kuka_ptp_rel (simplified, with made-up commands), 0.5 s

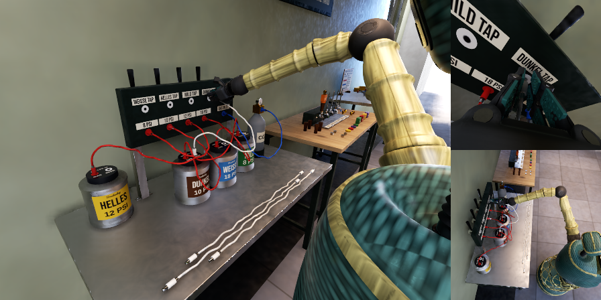R joints 147 32 17 89 -141 -18 -98, 1006 -406 449, 95 -6 -31, 8 -90 42, 14. Torso joints 501. Base. Camera 81 315 638, 69 -60 -39, -66 -75 0

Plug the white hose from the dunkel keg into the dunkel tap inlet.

PTP_REL {A1 -1.95, A2 0.09, A3 1.54, A4 -1.89, A5 -1.32, A6 0.12, A7 0.34}
GRIP(0.0)
